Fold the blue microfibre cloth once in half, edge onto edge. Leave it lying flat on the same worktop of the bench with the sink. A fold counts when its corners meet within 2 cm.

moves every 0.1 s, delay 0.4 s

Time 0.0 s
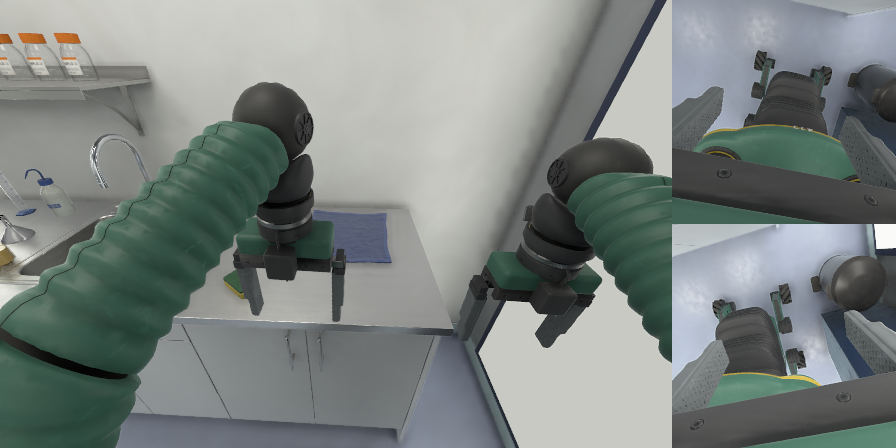C534 R565596309500600500600500491110e551552236 L485584312500600500600500491110e456552249

R499499499 L499499499
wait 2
R500499499e500495499 Le499495497
Re500491497 L500499499e499491496
Re499489497 Le498489495
Re499489497 Le498488494
Re500487496 L499499499e498486493
R499499499e500485496 Le498484493
Re499483496 Le498482493
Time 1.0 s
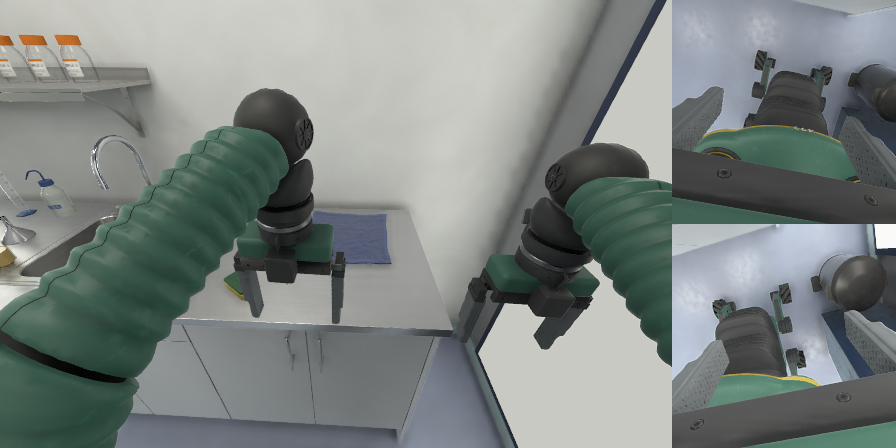C534 R565598309500600500600500491110e551551235 L485587312500600500600500491110e456551248

Re499481496 Le498481493
Re500480497 Le498480493
Re500479497 Le498479494
Re499479497 Le498478494
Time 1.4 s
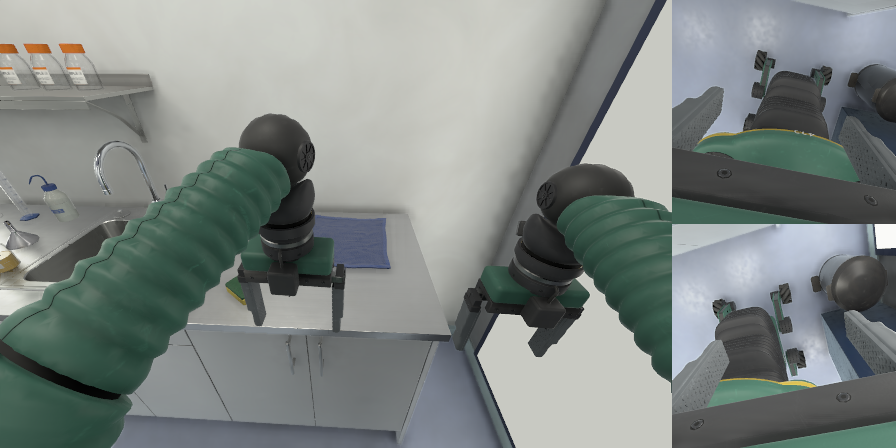C534 R565604309500600500600500491110e551550234 L485593312500600500600500491110e455551245

Re499479498 Le498478495
Re500479499 Le499479496
Re500479499 Le499479496
Re500479500 Le499479497
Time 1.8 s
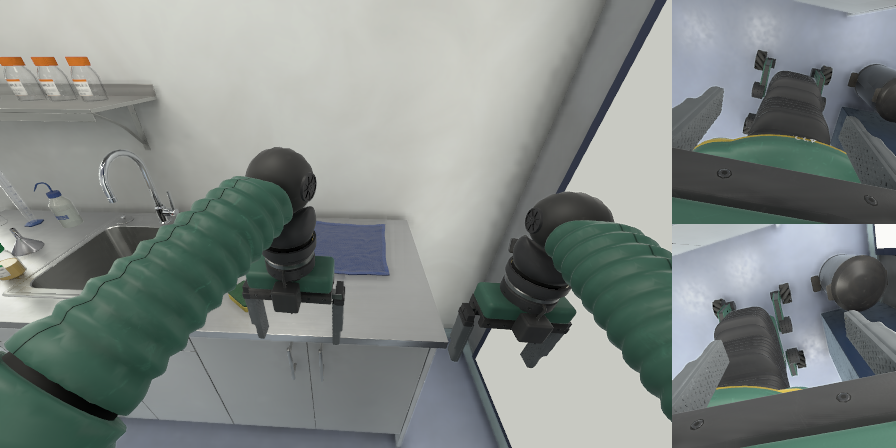C534 R565613309500600500600500491110e551550232 L485601312500600500600500491110e454550243

Re500479500 Le499479498
Re500479501 Le499479498
Re500479502 Le500479498
Re501479502 Le500479499
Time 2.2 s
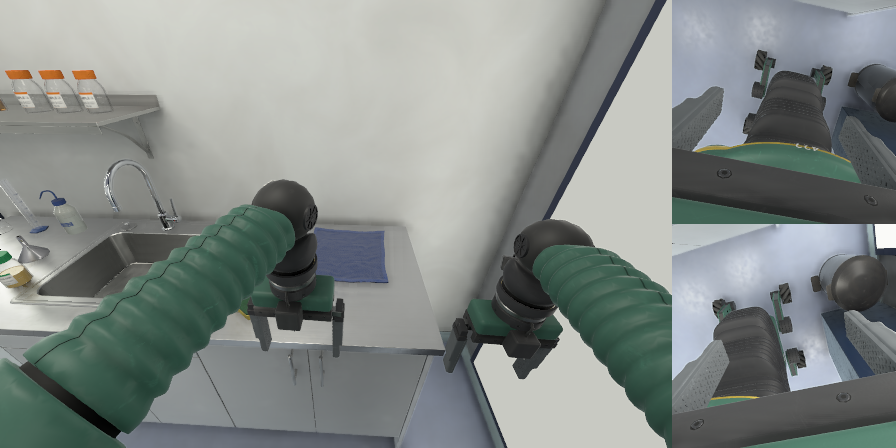C534 R565622309500600500600500491110e550550232 L485610312500600500600500491110e454550241

Re501479503 Le500479500
Re500479503 Le500479500
Re500481504 Le500480501
Re500484503 Le500484501
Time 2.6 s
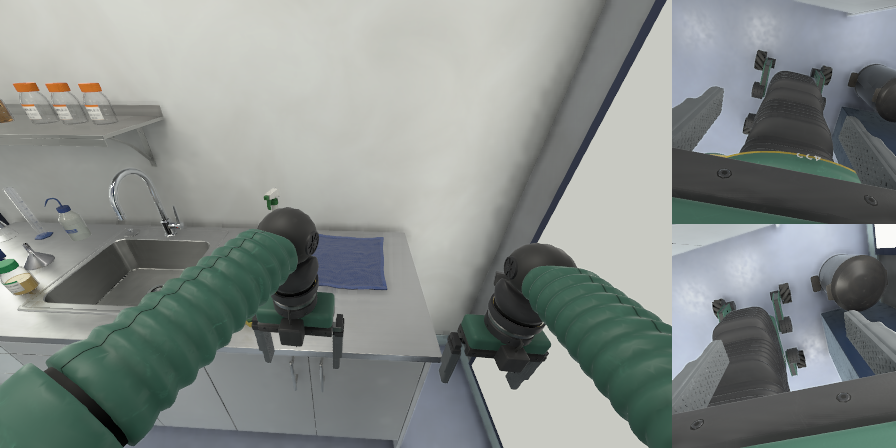C534 R565631309500600500600500491110e551550233 L485619312500600500600500491110e454550241

Re501487502 Le500487501
R499497499e501490502 Le500490501
Re500492502 Le500492501
hold
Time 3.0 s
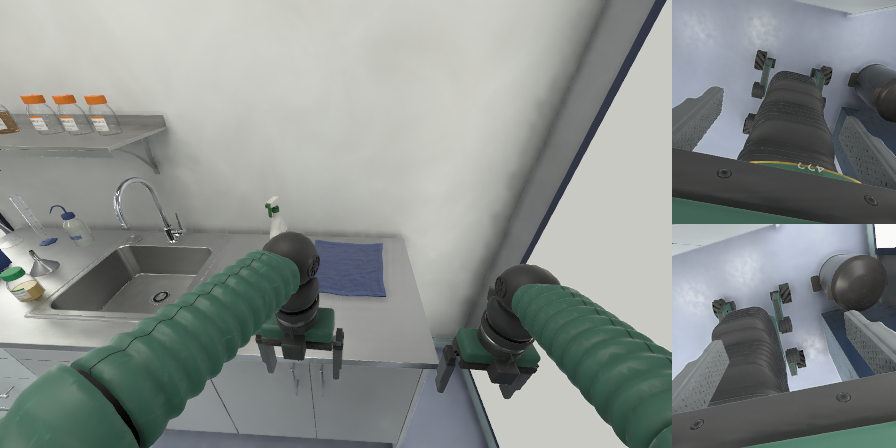C534 R565639309500600500600500491110e551551235 L485628312500600500600500491110e454551241

Re500496501 L500497499e500496500
hold
R500498499
hold
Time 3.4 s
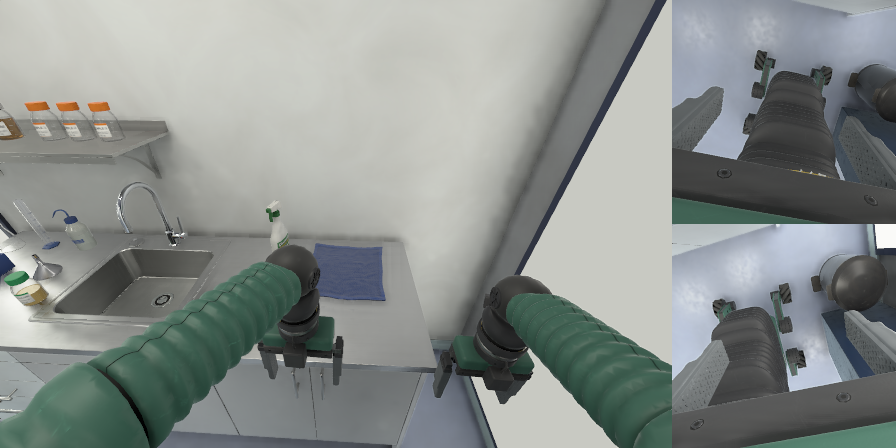C534 R565643309500600500600500491110e551551236 L485632312500600500600500491110e454551241

hold
hold
B503500500
B513502500
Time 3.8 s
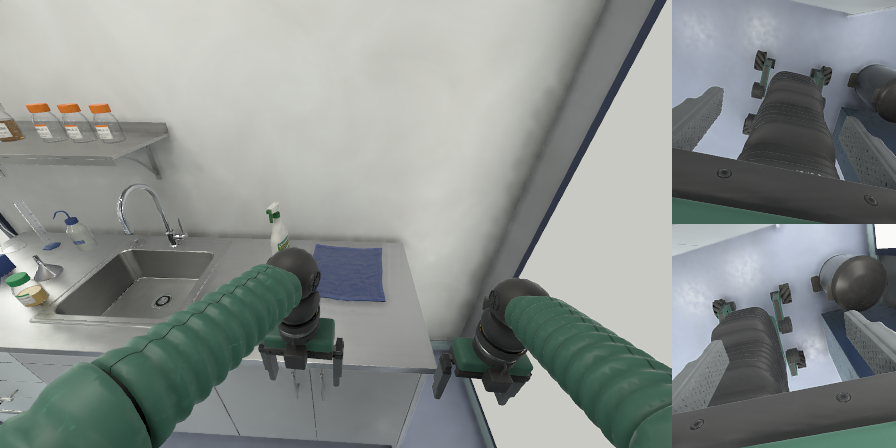C534 R565644309500600500600500491110e551552236 L485632312500600500600500491110e454551242

B527503501
B540505501
B550506501
L498501505 B556507501
B558507501
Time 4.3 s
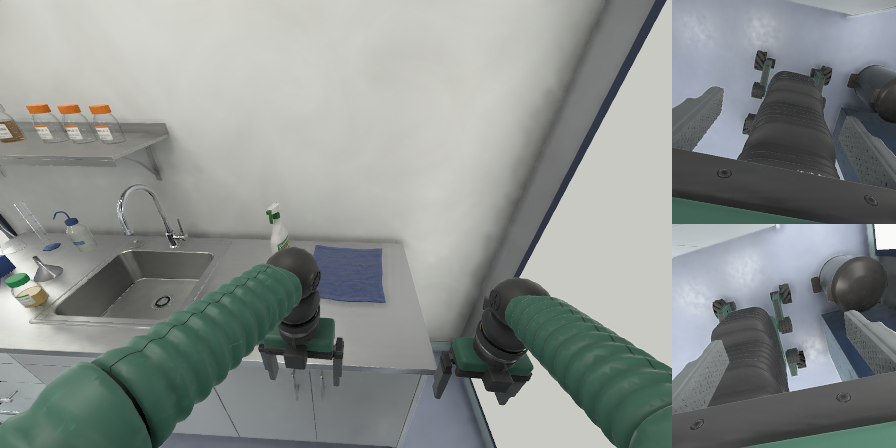C533 R565644310500600500600500491110e551552241 L485632313500600500600500491110e453552246

B556507501
B551506501
B542504501
B530503501
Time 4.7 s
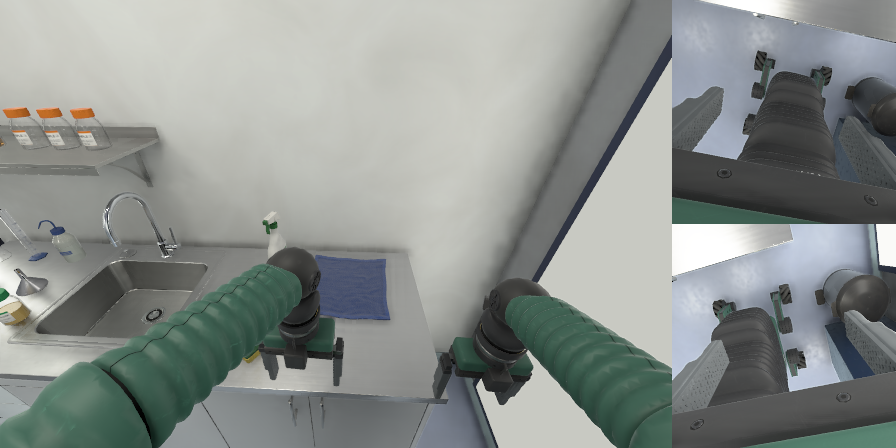C534 R565644309500600500600500491110e551551239 L485632312500600500600500491110e453551245

B516502500
hold
hold
hold
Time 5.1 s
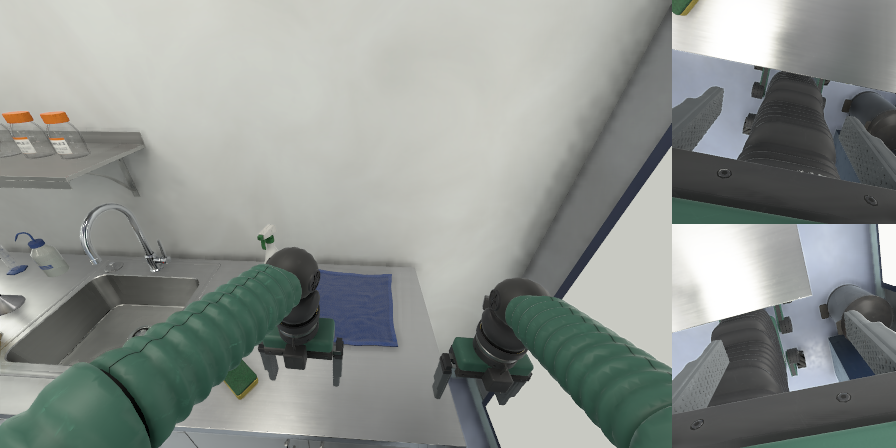C534 R566644308500600499600500491110e551551235 L485633311500600499600500491110e454551241

hold
hold
hold
hold
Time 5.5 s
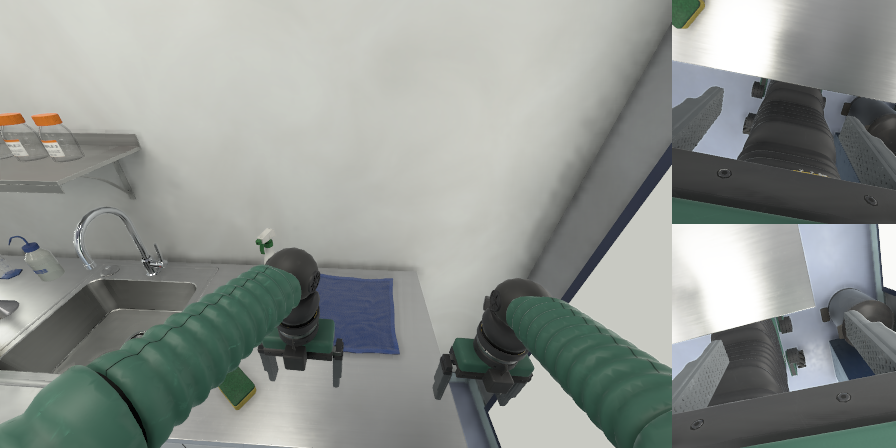C534 R565644308500600500600500491110e551551235 L485632311500600500600500491110e454551241

hold
hold
hold
R496504508502500500485 L498506508502500500485
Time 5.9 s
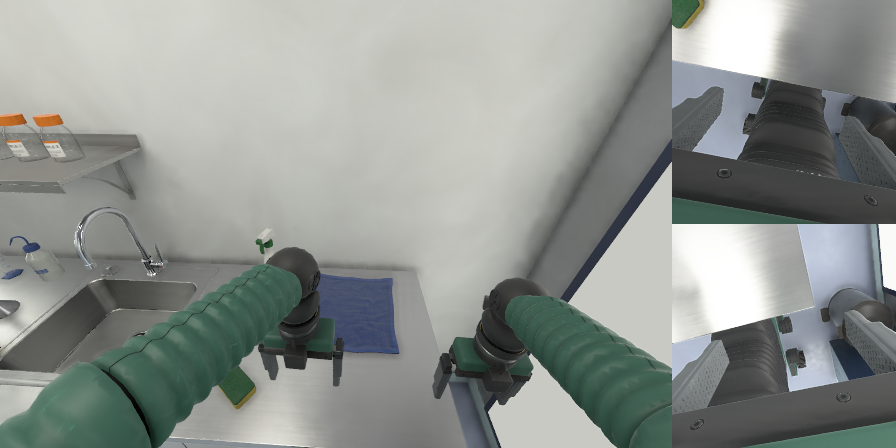C534 R565644309500600500600500491110e551551235 L485632312500600500600500491110e454551241

R492511517505500500470 L496515518505500499470
R487518526507499499500 L494524529507500499500
R483522533509499499470 L492530536509501499478
R482524537511499499500 L491534540511501499500
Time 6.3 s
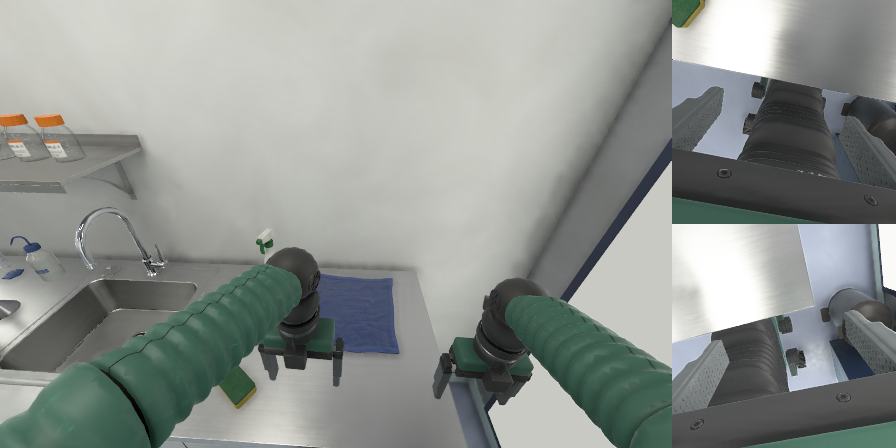C534 R565644309500600500600500491110e551552237 L485633312500600500600500491107e454551242

R482524538512499499483 L491534541512500499483
R482524537512499499500 L491533540512500499500
R482524537511499500483 L491533540512501499484
R482524538511499500500 L491534540511501499500
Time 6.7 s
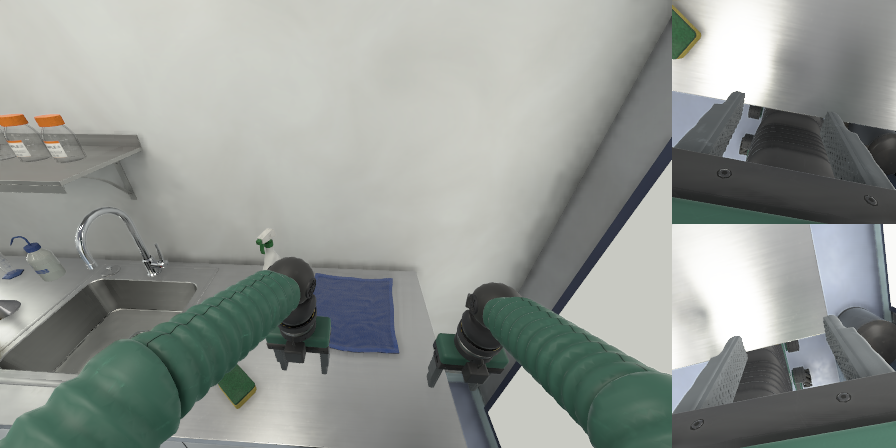C534 R560653321501599510600500492064e551553244 L483644325501599510599500490064e456552250

R482524539512499499500 L491534541511500499500
R482524538512499499500 L492533541512500498500
R483522535511499499500 L492531538512500498500
R487517527509499500500 L493524529509500499500
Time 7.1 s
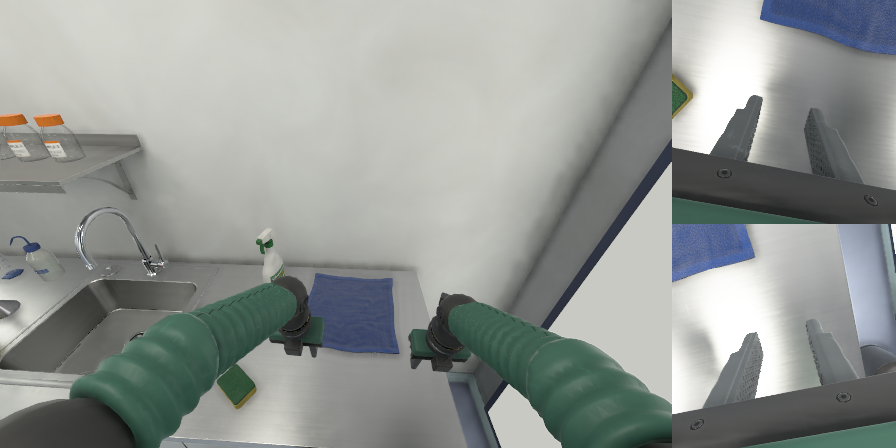C534 R552664338502597525600500493033e550556256 L479659343503597526599500489034e458555262

R490511519507499500500 L495516520507501500500
R496505509 L498507510
R499500502502500500500 L500501502502500500500
L500498499
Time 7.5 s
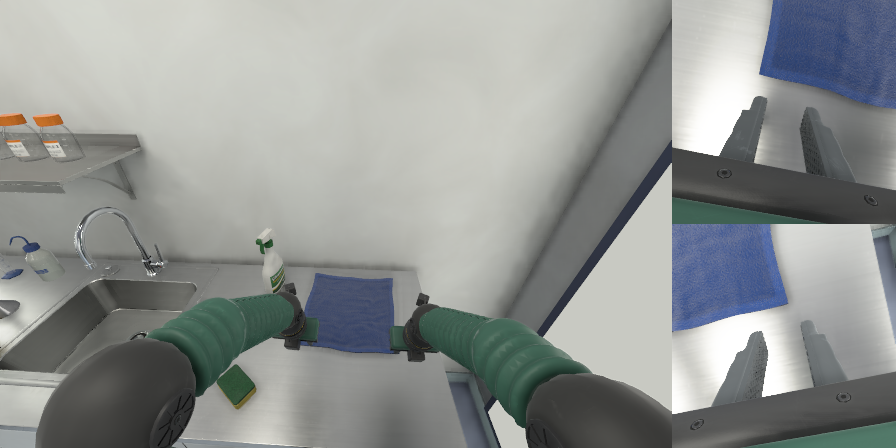C534 R546673351503593538600500494033e547560265 L476672358504592538599500489034e459560272

hold
hold
R500499499
L500497499
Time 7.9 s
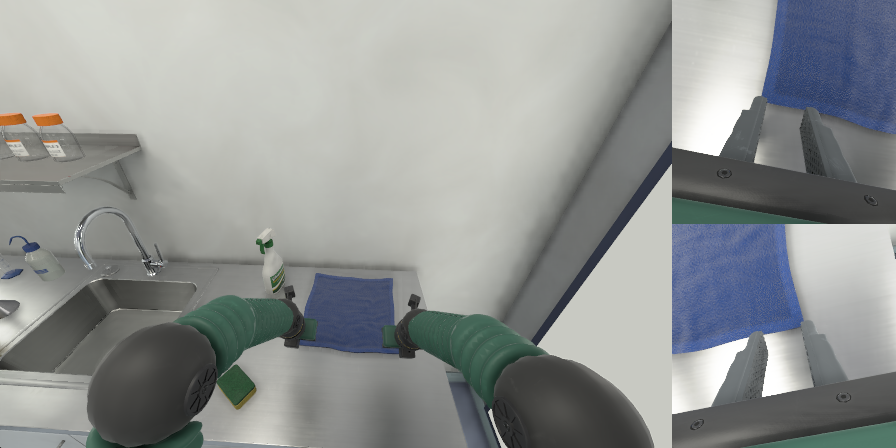C534 R544677357502590543600500495033e545563269 L475677363505590543599500489034e460563277

R500498498
hold
hold
R500498499
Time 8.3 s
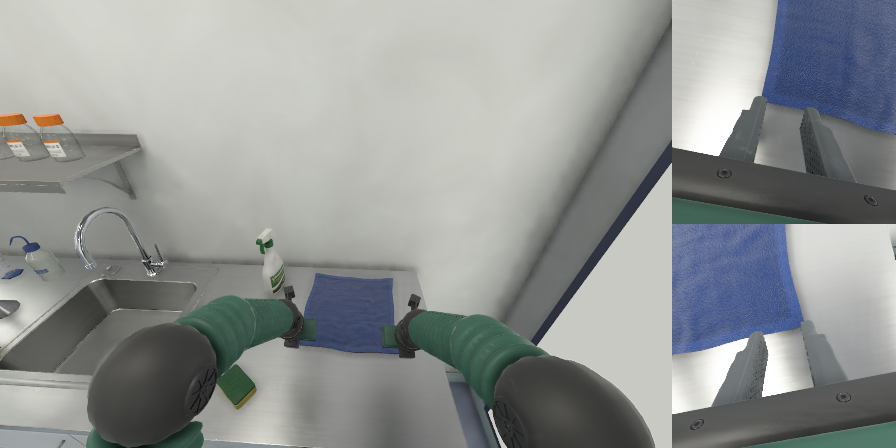C534 R544677357502590544600500495033e545563269 L475677363505590543599500489034e460563277

hold
R500500500502500500500 L500500499502500500500
R500502501505500500500 L500502500505500499500
R500506503508500499500 L500506502508500499500
R500511505511500499500 L500511505511500499500
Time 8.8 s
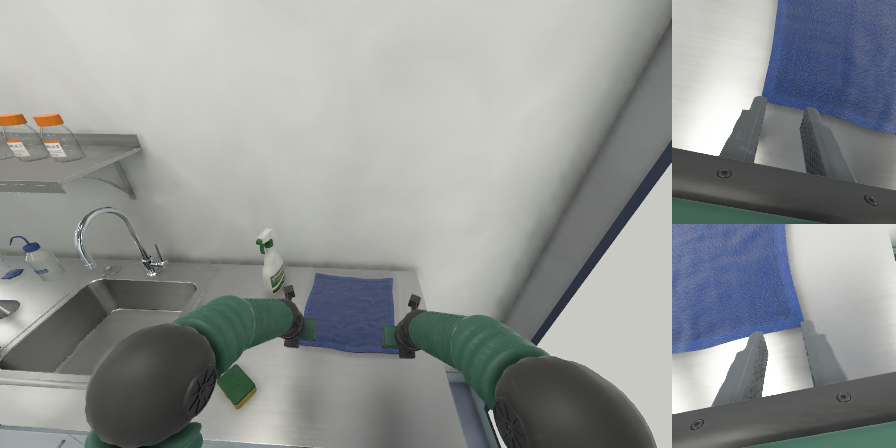C534 R544677357502590544600500495033e545563268 L475677363505590543599500489034e460563277

R499517507513500499500 L500517507513500498500
R500524509513500500500 L500524509512500498500
R500525510510499500500 L500525509509500499500
R501522508 L500522508505500500500
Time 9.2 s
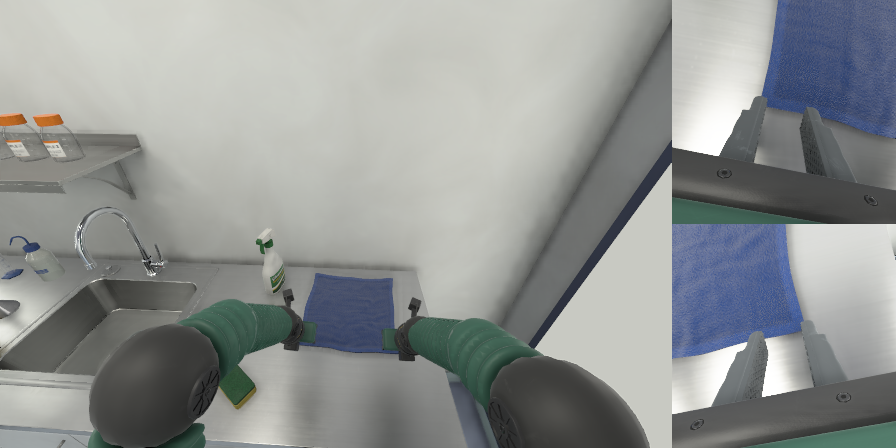C534 R543679358503586551600500495033e542564270 L475679365506586551599500489034e463563277

R501517505 L501517505
R500514503 L501513503501500500500
R500509501 L501509501
R500503500
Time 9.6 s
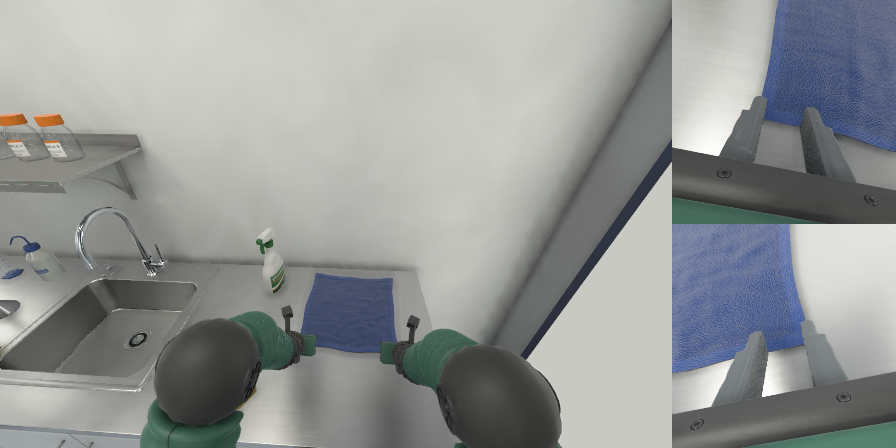C534 R543689362502577564600500496033e535571278 L475689368508577563599500488034e470571285

hold
hold
R500501499500500500496 L500501499500500500496
hold
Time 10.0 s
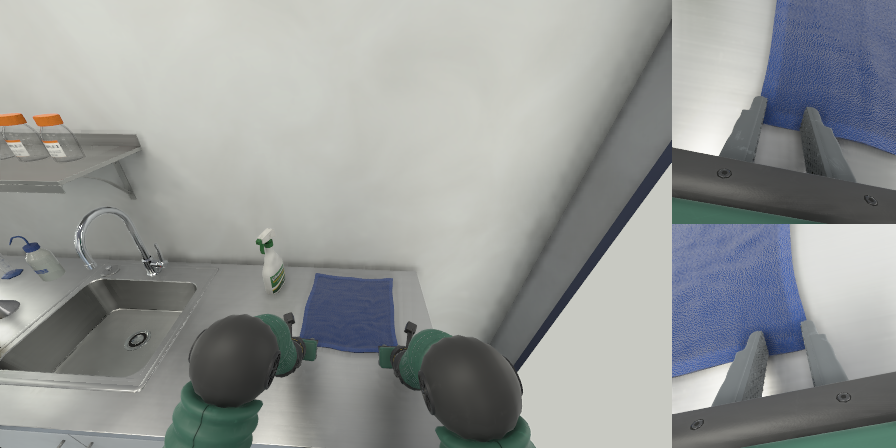C534 R544695364502577564600500496033e534574281 L475695370508576564599500488034e472574288

R500501499499500499496 L499501499499500500496
hold
R501501499500500500496 L499501499499500501496
hold
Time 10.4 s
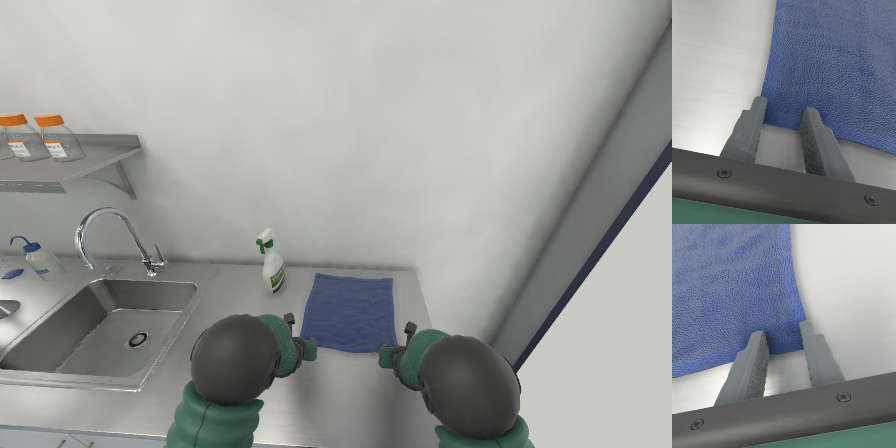C534 R543695364502576565600501496030e534575282 L476695370508576565599500488030e472574289

R502501499499501500496 L499501499500499500496
hold
R501501499499500499496 L499501499499500501496
hold
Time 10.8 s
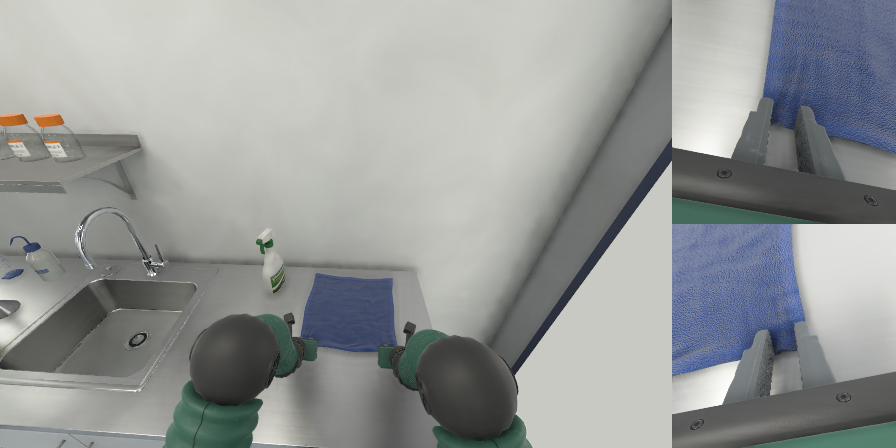C534 R543695364502576565600500496023e534575282 L476695370508576564599500488023e472574289

R502501499499500500496 L499501499499500500496
hold
R502501499500500500497 L499501499500500500497
hold
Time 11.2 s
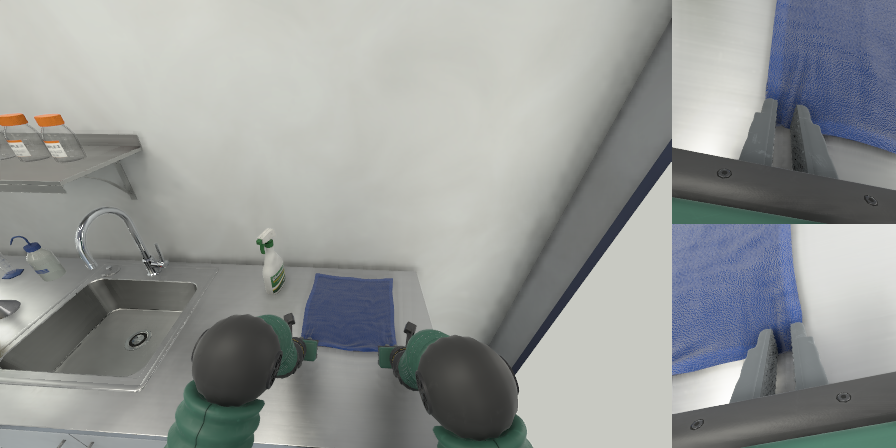C534 R543695364503576565600500496016e534575282 L476695370507576564599500488016e472574289

R501501499499501499497 L499501499499500501497
hold
R501501499499500500497 L498501499499499500497
hold
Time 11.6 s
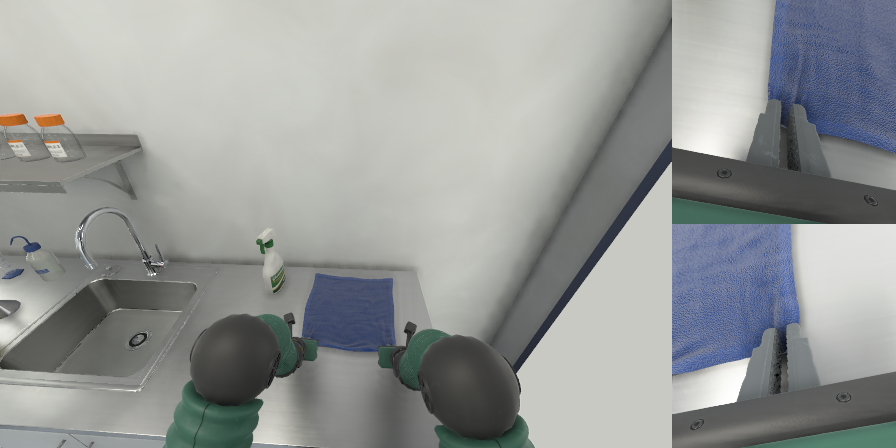C534 R543695364502576565600501496009e534575282 L476695370508576565599499488009e472574289

hold
hold
R499493492496501499500 L500493492496500501500
R496485484492501500505 L501485484492500502505
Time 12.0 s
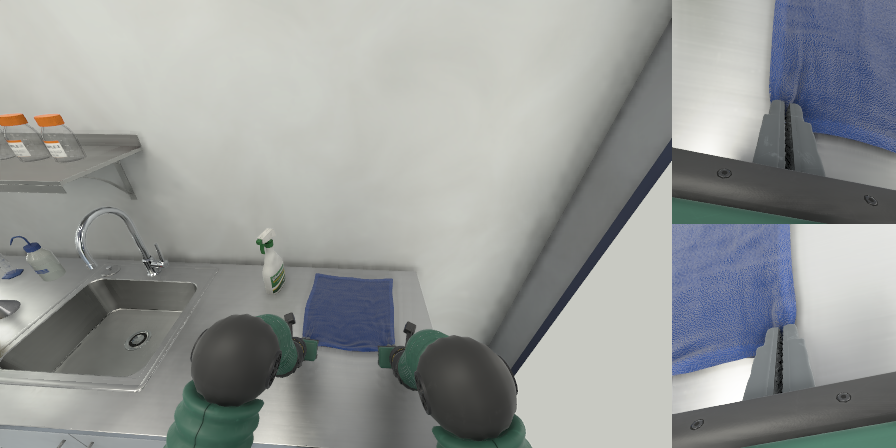C534 R543695364502576565600501496003e534575282 L476695370508576564599499489003e472574289

R495476473487501500500 L501476472488499502500
R495471461484501501505 L501471461484499502505
R495472453483501501500 L499471453483500502500
R496475449483500501500 L498475449482500502500
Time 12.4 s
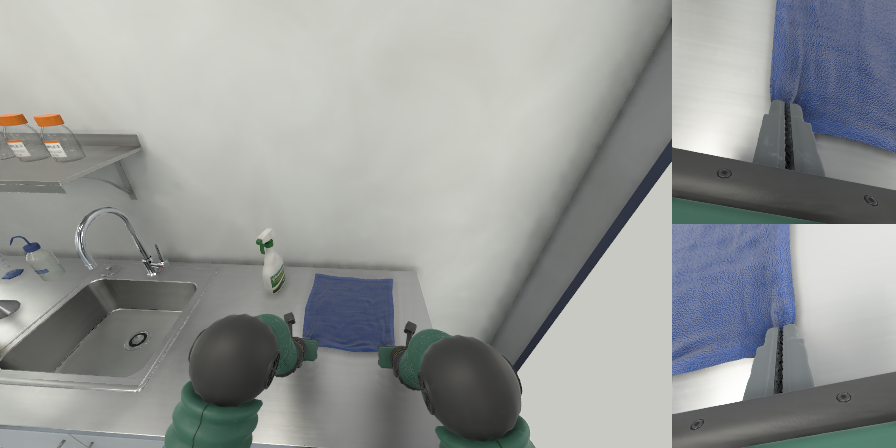C534 R543693362503579562600500495003e535571277 L476693368507579561599500489003e470571284

R496479447483500501500 L497479448483500501500
R496481447483501501500 L497481446483499501500
R497483446484501501500 L496483445484499502500
R497485444484501501500 L496485444484500502500
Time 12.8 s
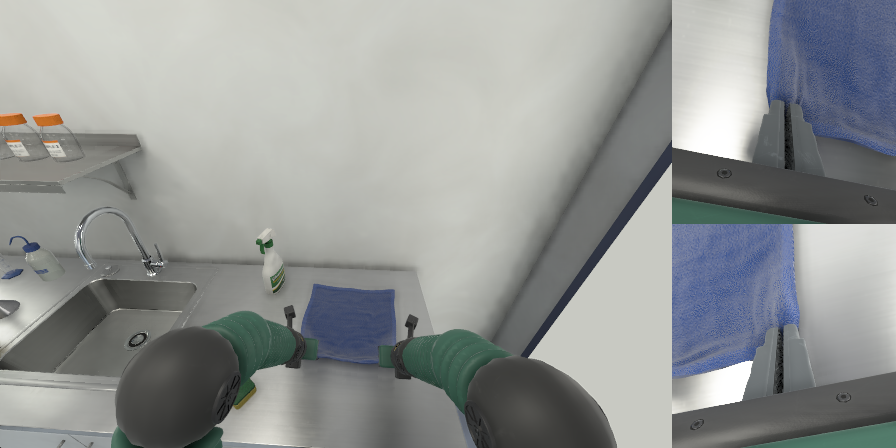C534 R541683346502590543600500494003e542560264 L476682352505590543599500489003e462560271

R496486443484501501500 L497486444485500502500
R496487444485501501500 L497487444485500501500
R497489445486501501500 L496489444485500501500
R497491447486500501500 L496491447486500501500
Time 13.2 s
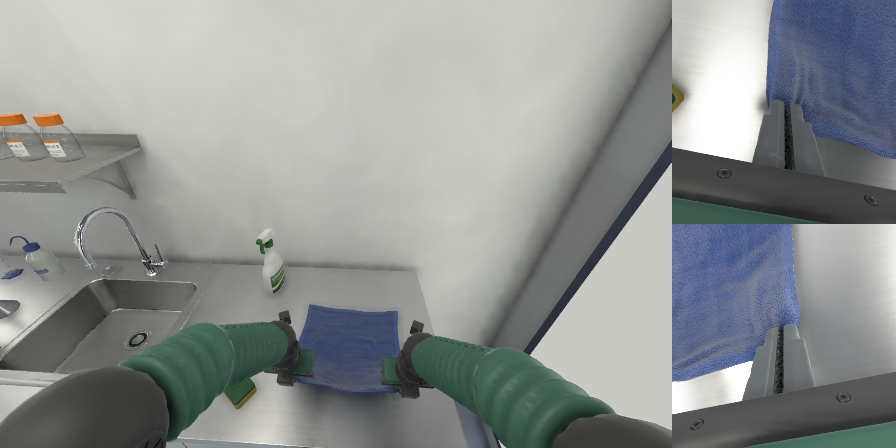C534 R539675324501597522600500493003e546554250 L474675330502597522600500490003e457554258

R497493457489500501500 L498493457489499501500
R498495470492500501500 L499495470492500501500
R499497484 L499497484
L499499494
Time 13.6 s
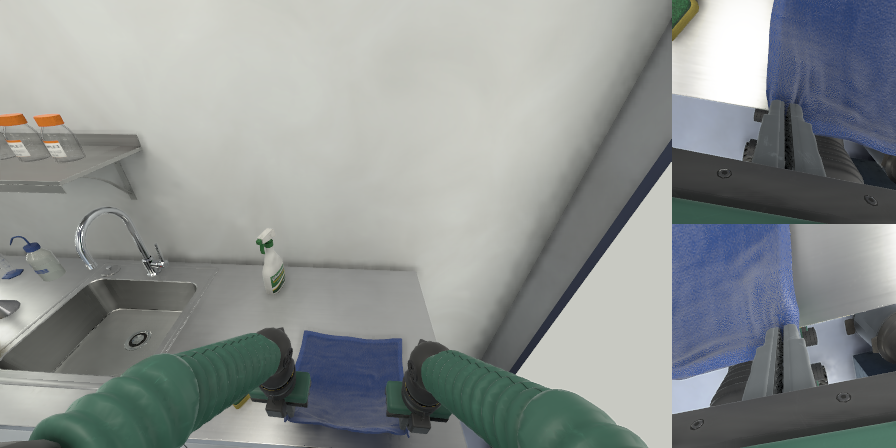C534 R538671301500600503600500491003e548552239 L473670307501600502600500491003e454552247

hold
R500499499
hold
hold
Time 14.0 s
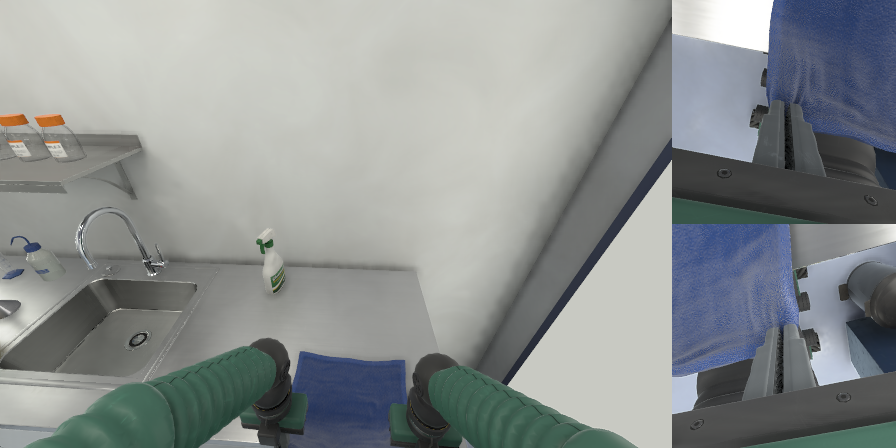C534 R537669291499600493600500491003e548552236 L472669297499600493600500491003e454551244

R501496504498500500500 L501496503499500500500
R502492512496500500500 L502492511496499501500
R503489523493500500500 L503489522493499501500
R504488534491500500500 L504487533491500501500
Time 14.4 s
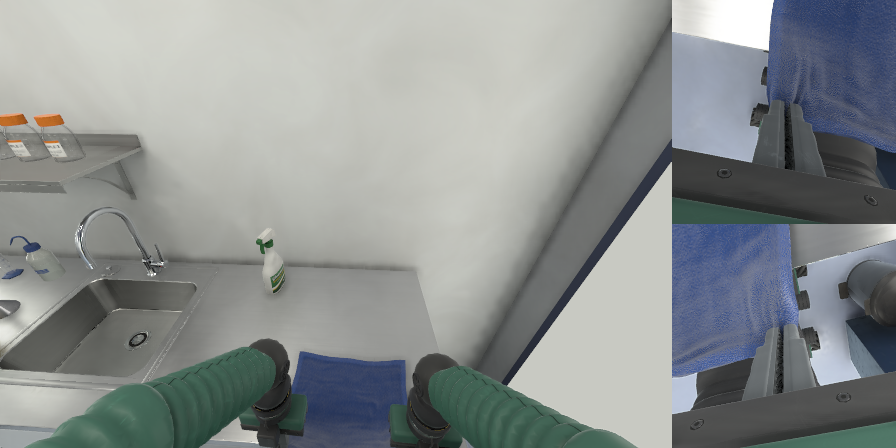C534 R537669291499600493600500491003e548552236 L472669297499600493600500491003e454551244

R505492542490500501500 L504492540490500501500
R505499545490499501500 L505499543490499501500
R506506545491499501500 L506506544491499500500
R506511543492500501500 L506511543492500500500
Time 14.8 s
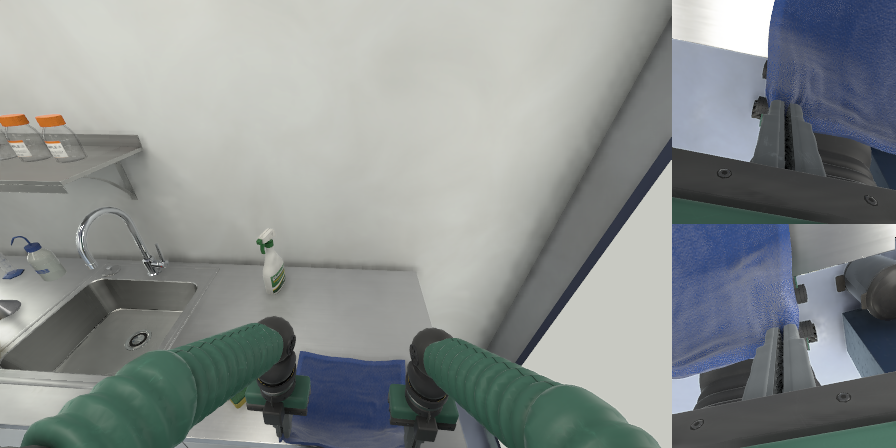C534 R538665300499599484600500491003e547554248 L473665306498599484600500491003e456553255

R505516541493500500500 L505516541493500501500
R505520540495500500500 L505520540494500501500
R505525538497500500500 L505525538496500500500
R505529535498500500500 L505529536
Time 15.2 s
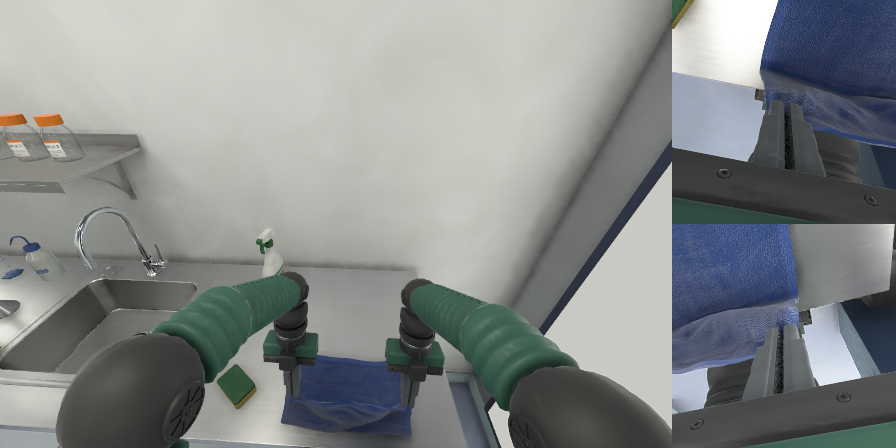C534 R541667319497595469600500492003e546564271 L476667324498595469600500492003e461564278

R504530531 L504530531500500500500
R503528527 L504527527
R502521523 L503521522
R502513518 L503513518
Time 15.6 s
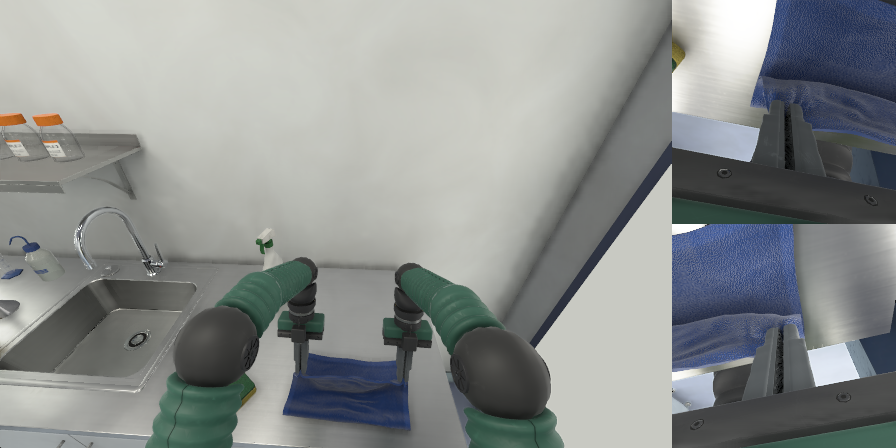C534 R543678335497592462600500492003e546582289 L478678340497592462600500492003e464581296

R501506511 L502506511
R501501504 L501501504
hold
hold
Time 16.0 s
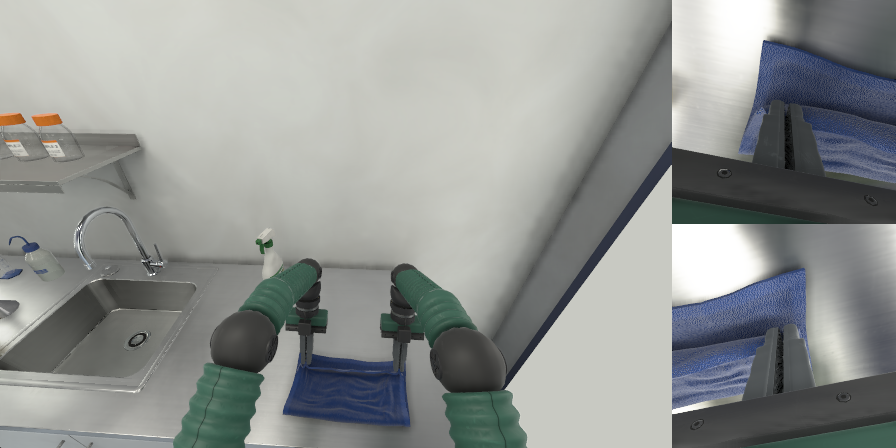C534 R544688346497592462600500492003e546596298 L479688351497592462600500492003e466595305

hold
hold
R500499504 L500499503
R500499507 L500499506
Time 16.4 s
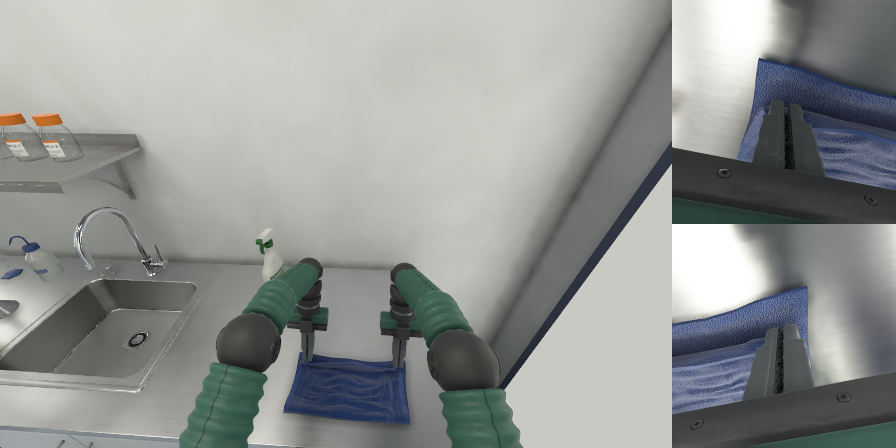C534 R544688347497593463600500492003e547597299 L479688352497593463600500492003e466597306

R500499506 L500499505
R500499503500500500531 L500499503500499500531
hold
R500498498
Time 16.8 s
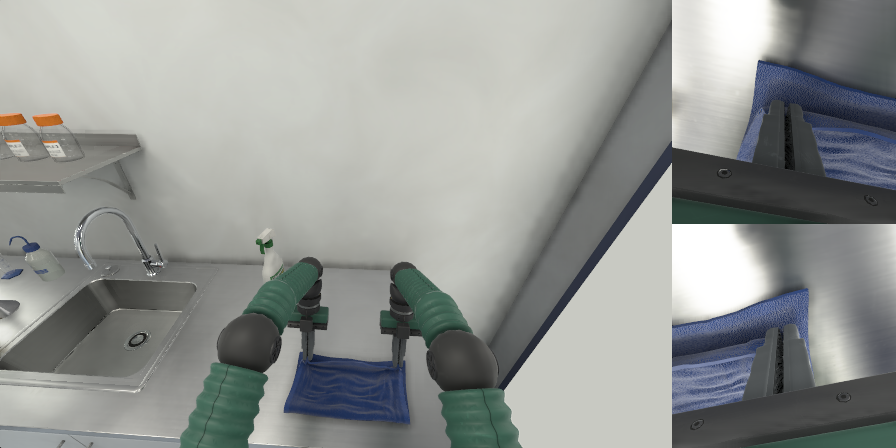C534 R544688349497593463600500492003e547600300 L479688354497593462600500492003e466599307

hold
hold
hold
R500497499 L500497499
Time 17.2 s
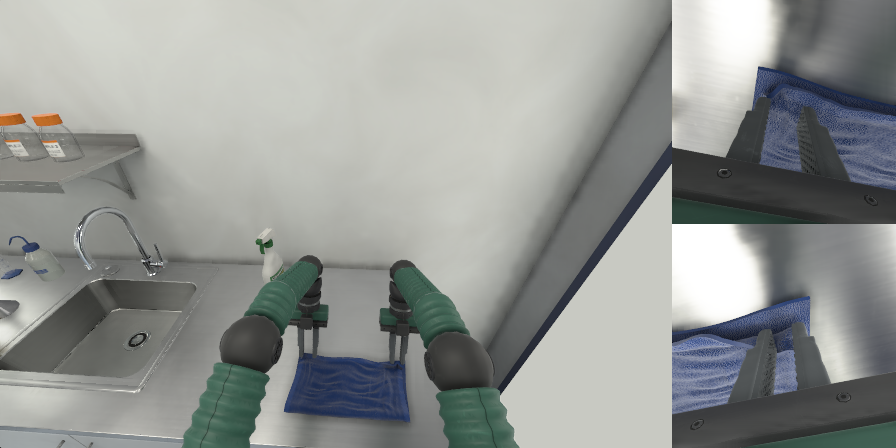C534 R544689350497593463600500492032e547601300 L479688355497593462600500493034e466600307

R500491498 L500491498
R500483498500500500504 L500483498501500500504
R500474496502500500500 L500474496503500500500
R500468493505500500516 L500468492505501499519
R499465486510500500500 L499465487509501499500
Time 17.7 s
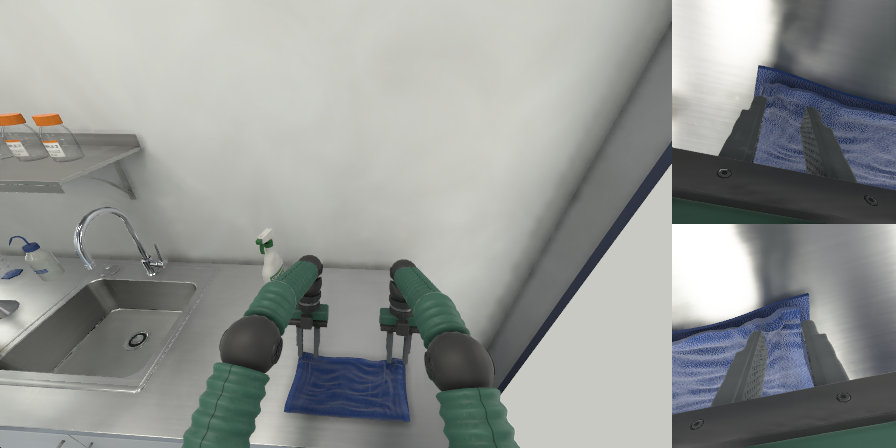C534 R544688350497593463600500492034e547601300 L479688355497593462600500493034e466600307

R498467481514500499517 L498467481514500499517
R498474478516500498500 L498474478516500499500
R498481478517500498515 L498481478517500499516
R499488480516500499500 L498488481516500499500
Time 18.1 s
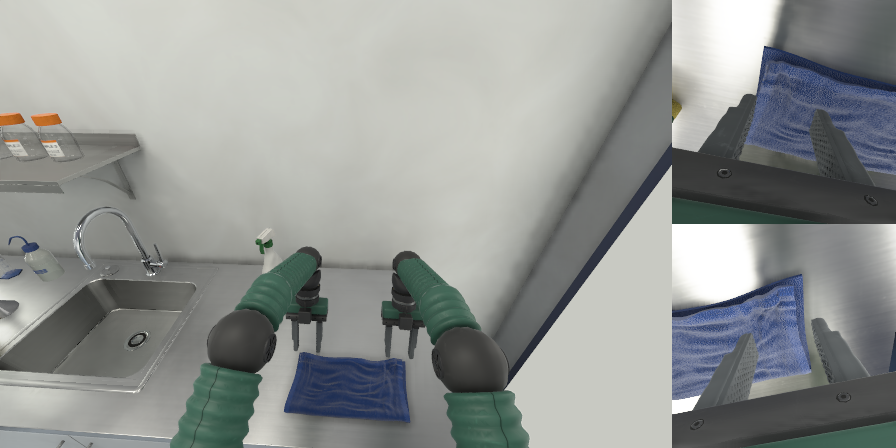C534 R544676347497595470600500492054e547586292 L479675352498595470600500492053e465585299

R499493482515500499507 L499493482514500499507
R499497486511500499500 L499496486511500499500
R499498490508500499500 L499498489508500499500
R500499495 L499499494504500500500
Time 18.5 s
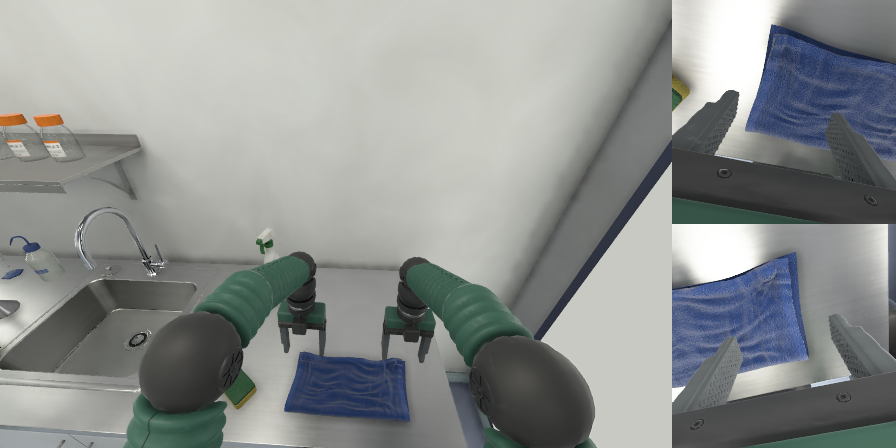C534 R544667340500600494600500492083e546565273 L479667345499600494600500492083e462565280

R500499498 L500499498501500500500
hold
hold
hold
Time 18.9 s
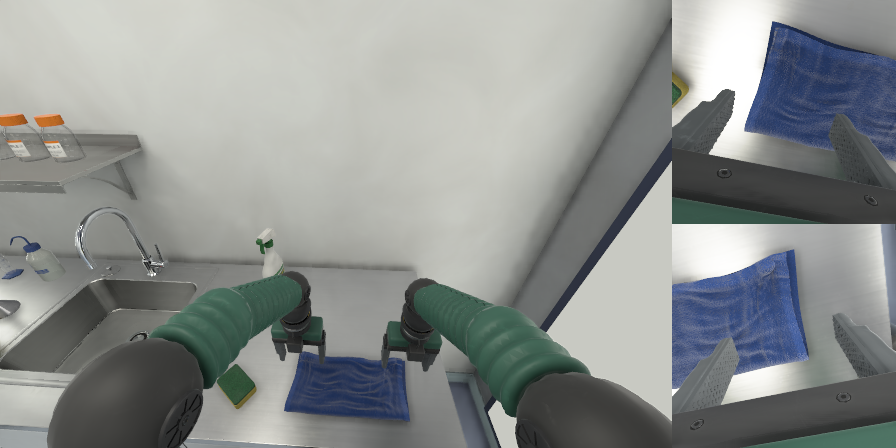C534 R543667336501600507600500492090e546559263 L478667340501600507600500492090e460559270

hold
hold
hold
hold
